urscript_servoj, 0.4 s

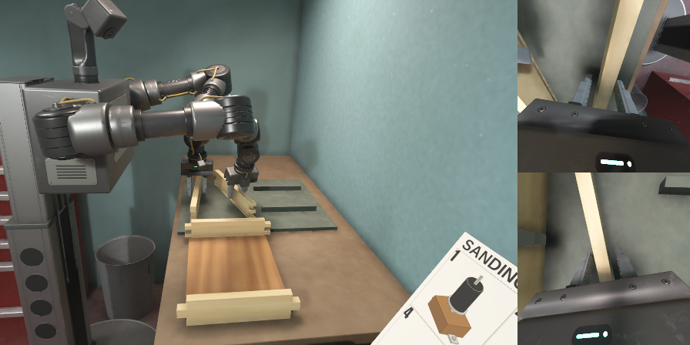R joints 97 -1 -111 84 -46 17 -106, 498 100 53, -12 39 -91, 96 30 0, 40. L joints 105 13 -115 135 -64 -4 -66, 356 123 51, -1 0 -100, -100 6 1, 40. Torso joints 720. Base. Camera 369 -1061 538, 17 93 -32, 99 -16 5
servoj([1.6921, -0.0212, -1.9421, 1.4619, -0.8047, 0.2987, -1.8583]) # right
rq_move(161) # right
servoj([1.8330, 0.2246, -2.0078, 2.3475, -1.1219, -0.0650, -1.1557]) # left
rq_move(161) # left
set_torso([0.720])
set_base([0.000, 0.000, 0.0000])

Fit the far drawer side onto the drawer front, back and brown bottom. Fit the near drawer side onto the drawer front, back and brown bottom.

servoj([1.6797, -0.0232, -1.9494, 1.4512, -0.7983, 0.2951, -1.8682]) # right
rq_move(254) # right
servoj([1.8165, 0.2226, -2.0164, 2.3411, -1.1231, -0.0855, -1.1615]) # left
rq_move(254) # left
set_base([0.000, 0.000, 0.0006])
